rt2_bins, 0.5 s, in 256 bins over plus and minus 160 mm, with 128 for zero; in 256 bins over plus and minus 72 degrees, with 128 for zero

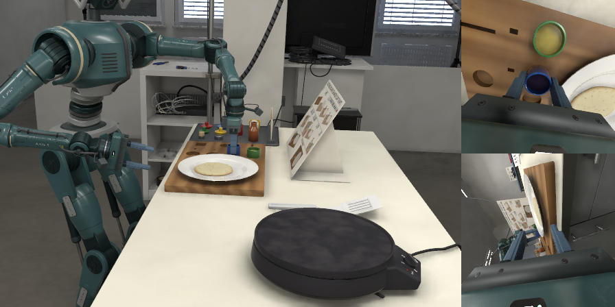R 362 -197 921, 83 51 -24, -20 -12 -97, 50. L 529 98 899, 0 0 -100, 34 -94 0, 47. Base. Camera 1208 -1494 1432, -38 87 -30, 91 41 3

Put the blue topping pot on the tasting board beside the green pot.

0 128 128 128 128 128 128 139 128 128 121 128 128 128 168 128 128 128
